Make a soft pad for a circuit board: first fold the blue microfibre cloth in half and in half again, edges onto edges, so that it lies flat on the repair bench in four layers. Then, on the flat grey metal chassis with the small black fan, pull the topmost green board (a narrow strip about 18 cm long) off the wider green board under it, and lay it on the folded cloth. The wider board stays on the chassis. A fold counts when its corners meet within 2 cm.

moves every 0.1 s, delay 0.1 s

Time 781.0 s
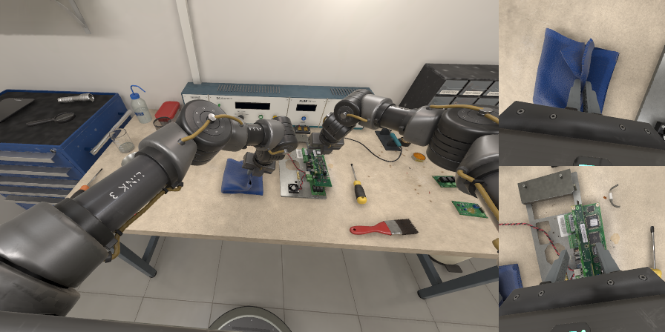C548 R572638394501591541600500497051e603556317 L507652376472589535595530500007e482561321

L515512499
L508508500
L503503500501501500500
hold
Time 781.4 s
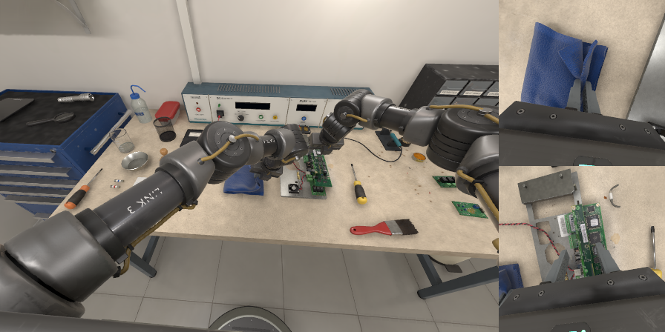C548 R572638394501591541600500497051e603556317 L510654375472589535595530499007e487566317

hold
hold
hold
hold
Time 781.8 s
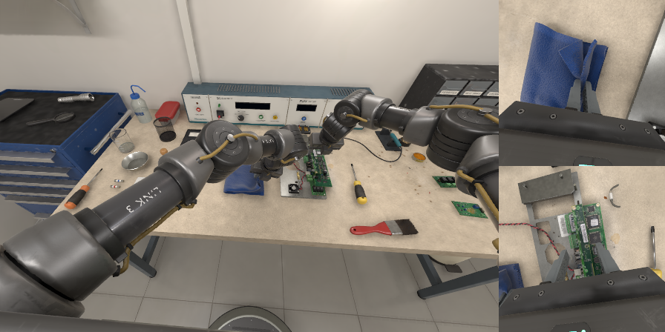C548 R572638394501591541600500497051e603556317 L510654375472589536595530499007e487566317

L501499499500500500517
L501498500500500500537
L502497500e502504499
L503495499500500500529e500504499
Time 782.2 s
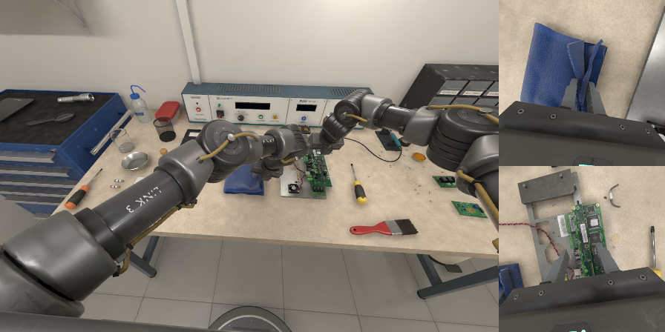C548 R572638394501591541600500497051e603556317 L511653375472589536595530499041e488566317

L504487497
L506477496500500498500
L510471492501501495500
L514469489502501492500
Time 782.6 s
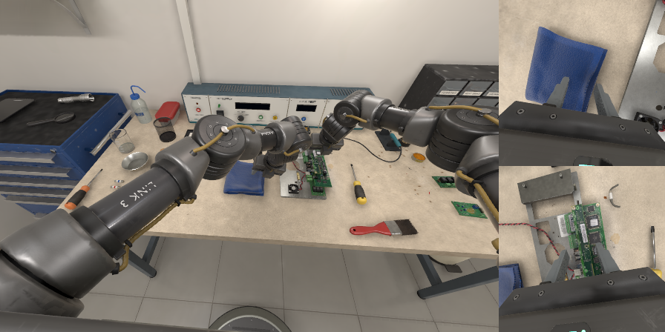C548 R572639394501591541600500497051e603557317 L514644373476590537597526499048e484561320

L515471489502502491500
Re500499500 L512477491501502492500e484475508
L506487494e492482504
hold
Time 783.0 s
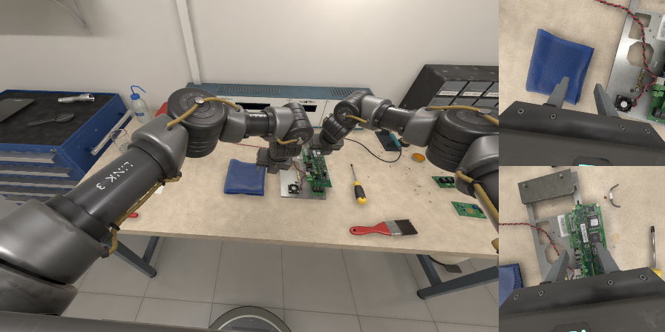C548 R572639394501591541600500497051e603557318 L519637370485591539598517497048e477551324

hold
hold
L500500500
L507501499501503498494
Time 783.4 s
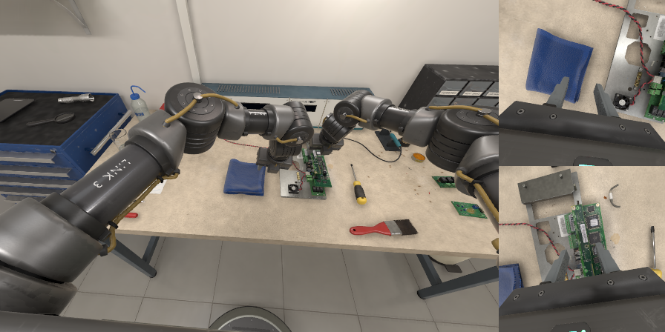C548 R572639394501591541600500497051e603557317 L519637370485591538598517497048e477551324

L518502497504508496500
L528503495507513494487
L533503494508515493500
L535503494509516492493
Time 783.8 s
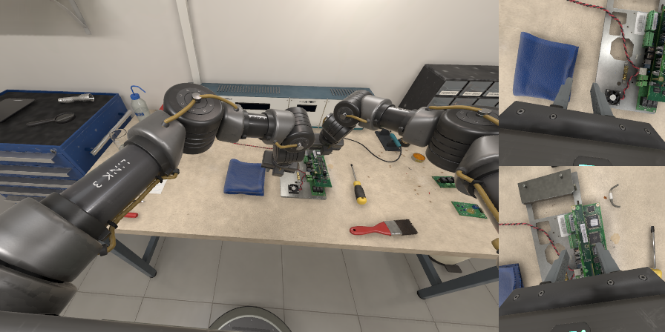C548 R572639394501591541600500497051e603557317 L529638368498588547598511483035e476552324

L535503494509516491500
L535503493509517491492
L534502493509517492500
L535502493509516492493
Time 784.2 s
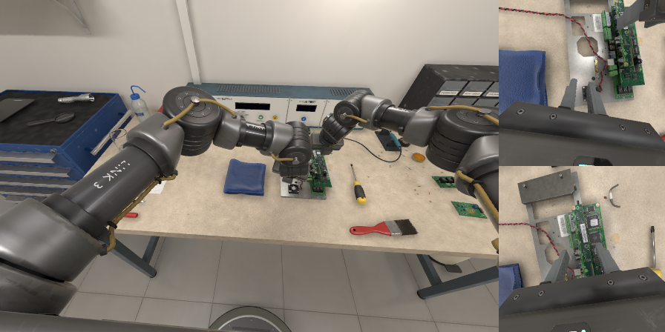C548 R572639394501591541600500497051e603557317 L543639366520581556592504461020e475554325

L536502492508516492500
L536502492508517492495e496513501
L535502492509517492500e492521502
L533503495509516492494e493522501
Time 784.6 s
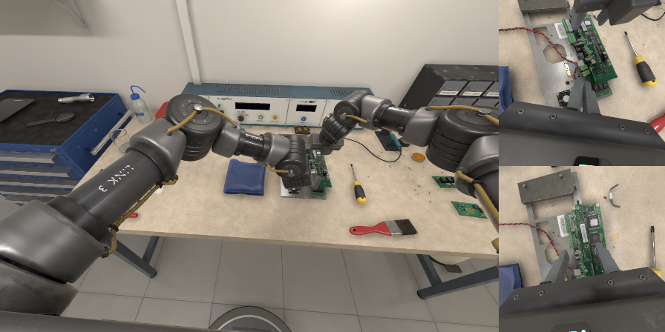C548 R572639394501591541600500497051e603557317 L558640363542570558581500441006e474559325

L532506497508515492500e496522499
R500505504500501500500 L530510504506511494500e502527495
R501513510 L528516511503506497500e511533489
R500519514500502500500 L523519515e517531485
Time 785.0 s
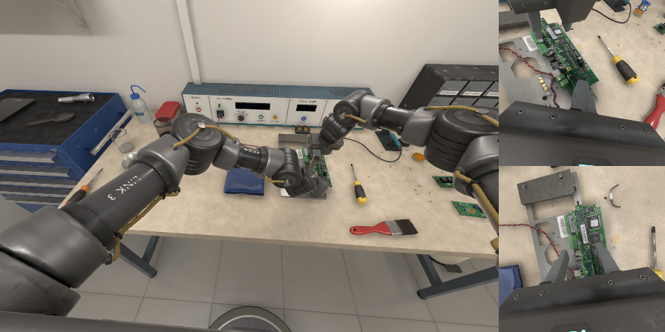C548 R572642397501591541600500496051e601558318 L572645365556562555571500429000e476570323

R500520513 L516520514e516528485
R500519508 L509519509e511524488
R500515503 L504517505
R500511500 L502513501
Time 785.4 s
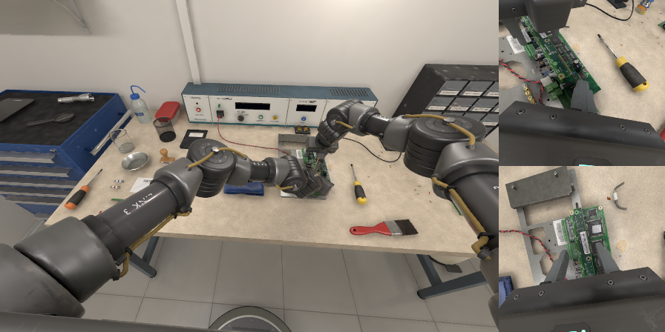C548 R572649400502591541600500495051e595563320 L576650368556561556570500429000e481579318

hold
R501503502
hold
R501502502500500500460
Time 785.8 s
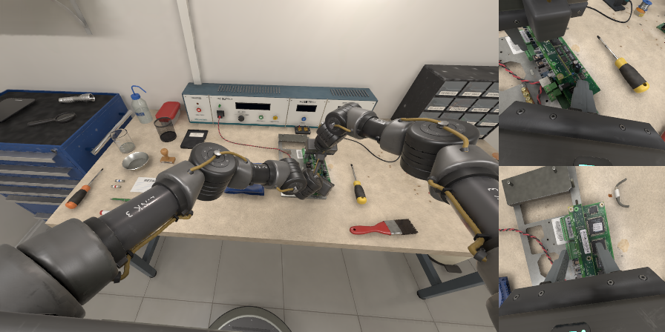C547 R572650400502591541600500495051e595565320 L576650369557560557571500429000e481580318

R501501501500500500460
R501501501500500500460
R501501502500500500462
hold
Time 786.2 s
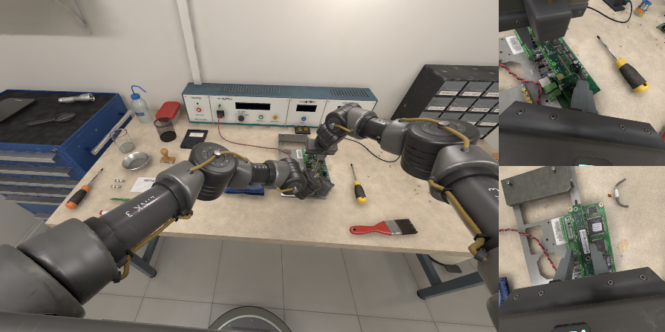C547 R572650400503591541600500495030e595565320 L576650369557560557571500429000e481580318

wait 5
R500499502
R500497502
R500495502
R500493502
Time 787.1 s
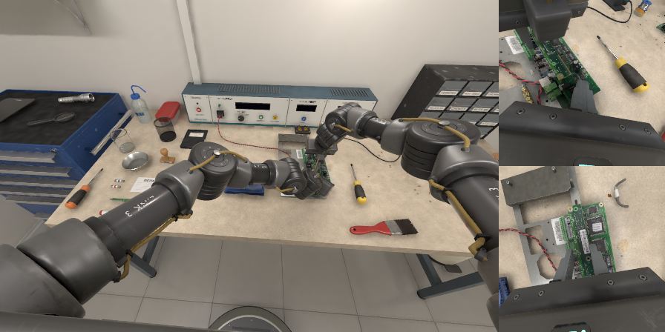C547 R572650400502591541600500495030e595564320 L576650369557560557571500429000e481580318

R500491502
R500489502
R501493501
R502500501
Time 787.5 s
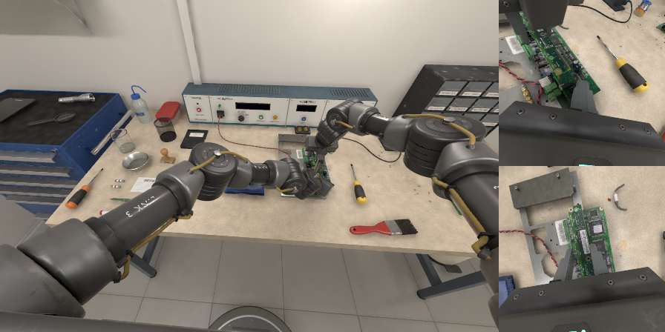C547 R572646400502591542600500495030e596562320 L576650369557560557571500429000e482580318

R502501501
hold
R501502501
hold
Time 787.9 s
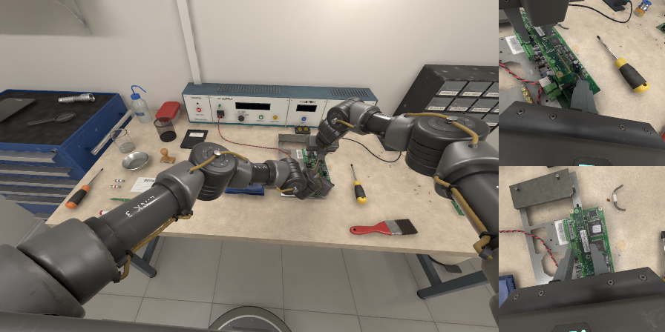C547 R572645400502591541600500495031e596562320 L576650369557560557571500429000e481580318

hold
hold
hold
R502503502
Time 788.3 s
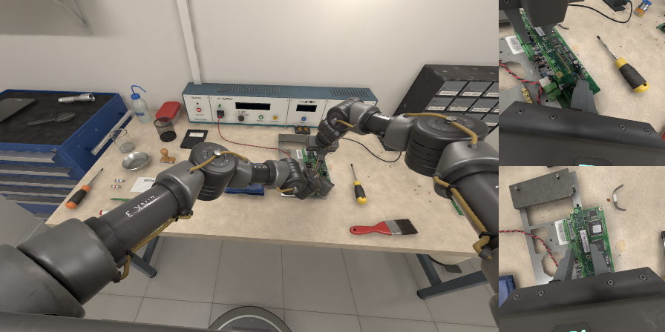C547 R572646400502591541600500495026e596562320 L576650369557560557571500429000e481580318

R502503503
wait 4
R501501502
R501500502
R501498502
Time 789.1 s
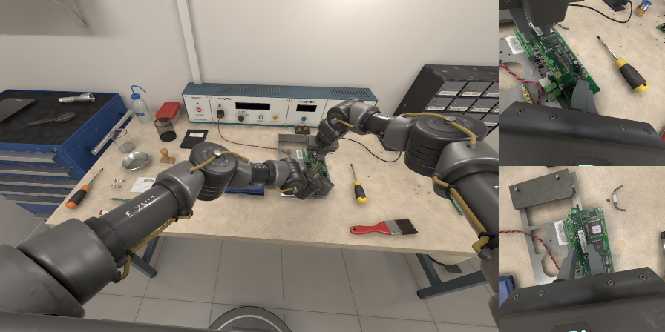C547 R572645400502591541600500495023e596562320 L576650369557560557571500429000e481580318

R501496502
R501496501
R501497501
R501498502
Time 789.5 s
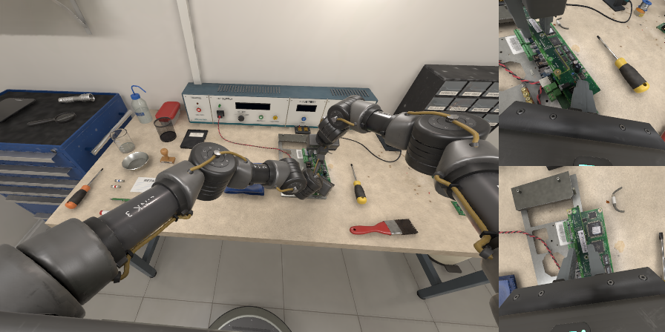C547 R572644400502591541600500495023e597561320 L576650369557560557571500429000e481580318

hold
hold
hold
R500489501499499501500 L496498498
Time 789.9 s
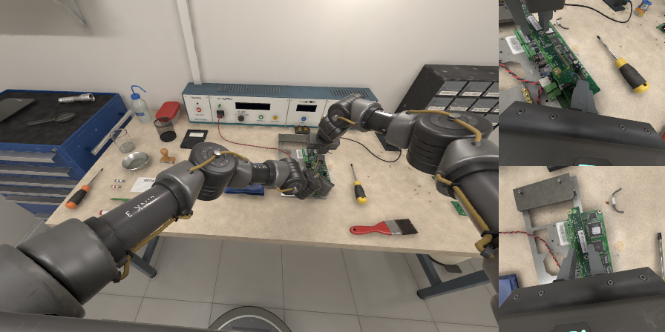C547 R572643400502591541600500495023e596560320 L576650369557560557571500429000e481580318

R495478500499496501500 L491486494
R481478495499490501500 L478477487498498501500
R464487489499484501500 L466476478497497501500
R453494486499481502500 L456481472496496501500
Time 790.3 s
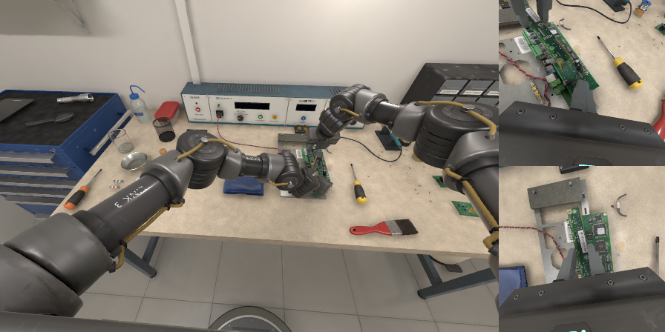C548 R564636398496592540600501508023e597555319 L568643363554562556572499431000e470573323

R448498486499480502500 L452485471496495500500
R448501486499480503500e487496505 L451488471495494500500
R449502486499480503500e486497503 L450488471495494501500
R449501485499480503500 L449488472495495501500e465492506
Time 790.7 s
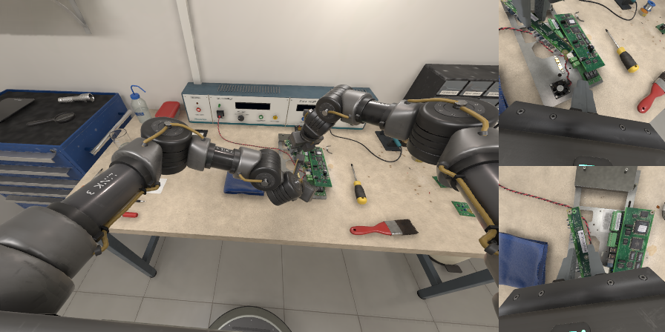C548 R541636391480592534592505539023e592554321 L546637349550566556578495437000e453570328

R448501484499480502500 L447488473496495501510
R449501485499480502500 L445489479496495501507
R450503485499480502500 L443491485496495501513
R453507487499483502500 L441493492496495501500
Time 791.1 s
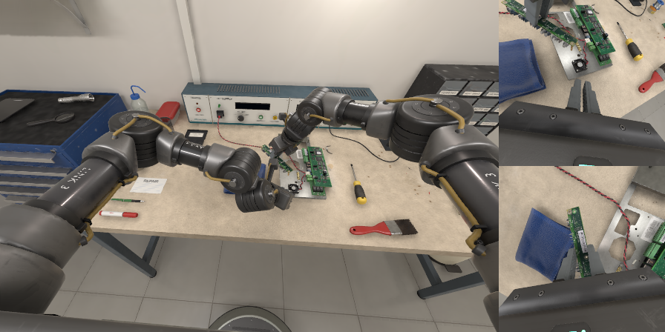C548 R522637386470592527579508561023e582555323 L526633342546569556581492442008e438567331

R458512488500486502500 L441494496497496501513
R461518488500489502500 L440495500497496501500e446488495
R465521489500491501500 L440495502497496501507e441489491
R470521491499492501500 L440495502497497501500e436492484
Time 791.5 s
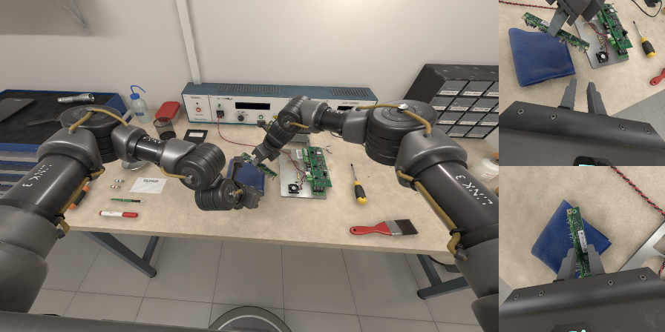C548 R504644380464591520566510575023e571559323 L499630341542572555584490447028e416563328

R478518494500494501500 L440495502497497501508e435494478
R488517496 L441495502497496500500e435495472
R496515498 L441495502497496500507
R500509500500500500500 L442494502497497501500
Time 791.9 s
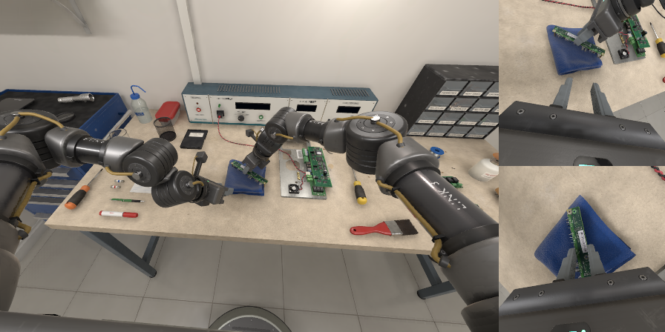C548 R500651379462591518563511577023e565565323 L478628341540574554587489452043e389561316

L443495502498497501506
L450495501498497500500
L458497501498498500500
L470498502498498500500
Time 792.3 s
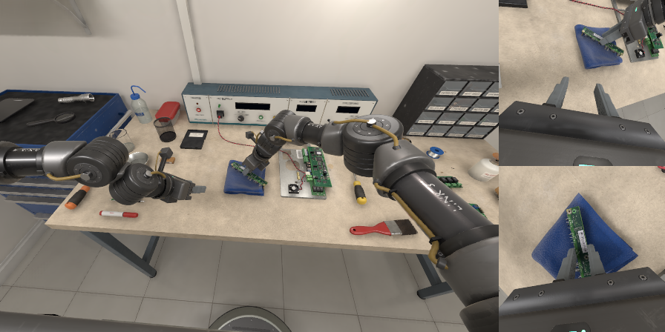C548 R500651379462591518563510577023e565565323 L457626342538576553589488455049e369560300

L482499502
L492499501
hold
hold
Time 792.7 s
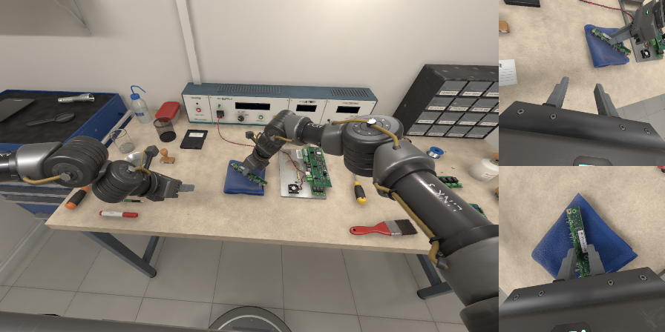C548 R500651379462591518563511577023e565565323 L451626342537576553589487456049e364559295

hold
R500501500500500500513
hold
hold
hold
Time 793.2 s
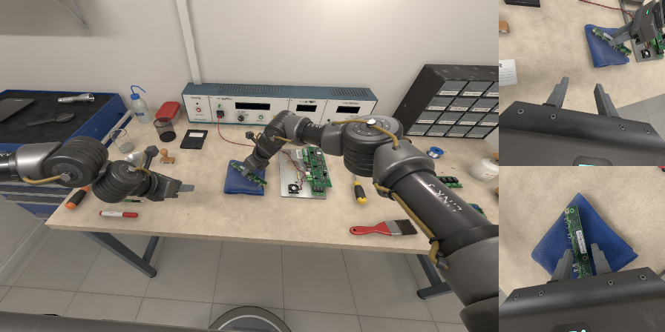C548 R500652379462591518563511577036e565565323 L451626342537577553589487456049e365559295

R501494499
R501485499
R502477499500500500504
R503473499
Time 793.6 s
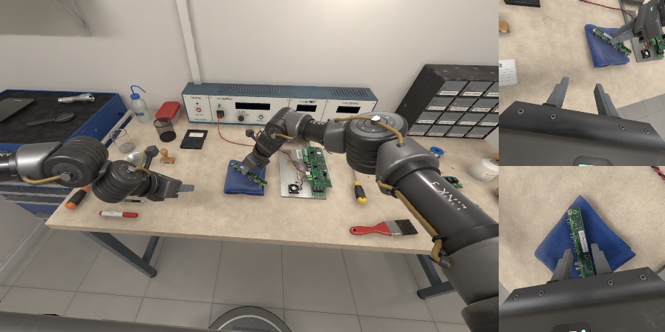C548 R500646379462591518563510577036e567562323 L451626342537576553589487456049e365559295

R506470497500500500506
R509463496
R511460495
R511460494
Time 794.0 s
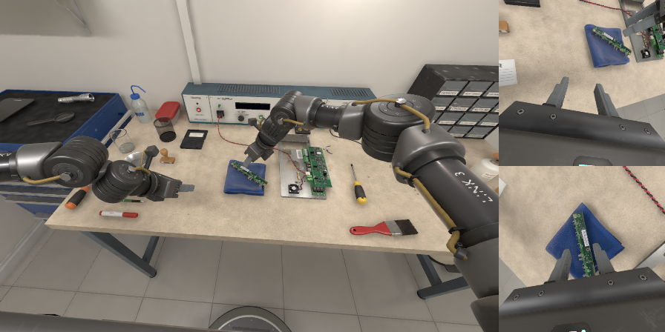C548 R504630377462591519563510577042e574552324 L451626342537576553589487456049e365559295

R509467495
R507474497
R503485497499500500503
R502493499
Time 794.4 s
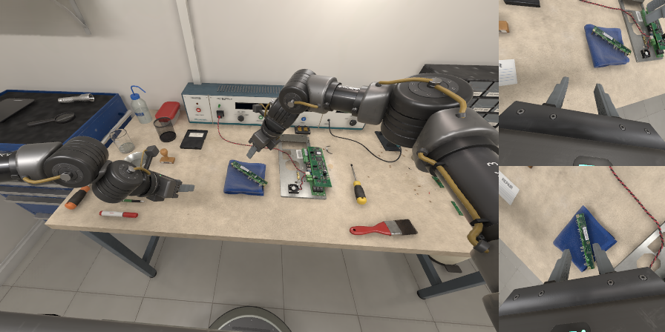C548 R506621376462591518563511577045e578545323 L451626342537576553589487456049e365559295

hold
hold
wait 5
R499499499
R499498498
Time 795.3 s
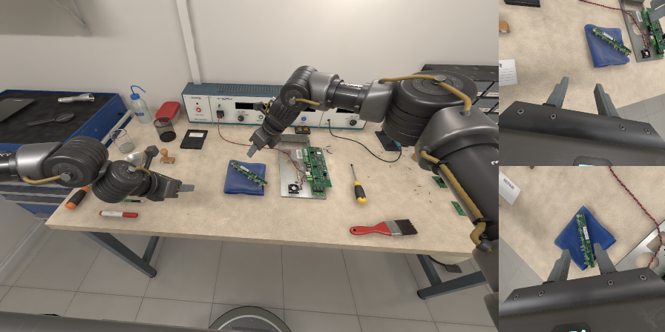C548 R506621376462591518563511577045e578545323 L451626342537576553589487456049e365559295

hold
hold
hold
hold
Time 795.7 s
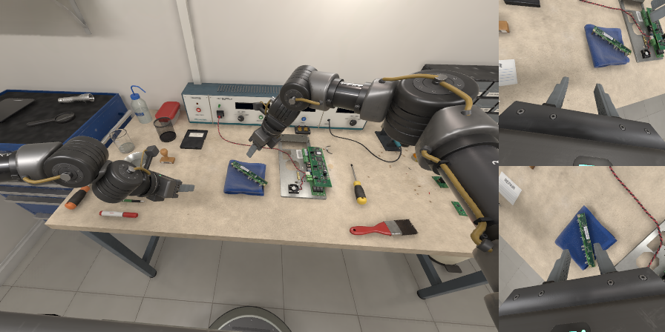C548 R506620375462591518563511577045e578544323 L451626342537576553589487456049e365559295

hold
hold
hold
hold
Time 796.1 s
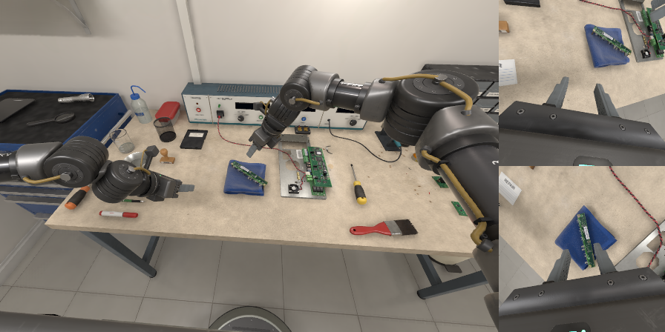C548 R506620375462591518563511577045e578544323 L451626342537576553589487456049e365559295

hold
hold
hold
hold
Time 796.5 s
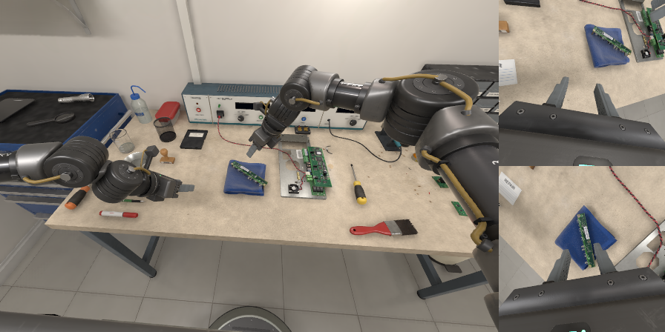C548 R506620375462591518563511577045e578544323 L451626342537576553589487456049e365559295

done
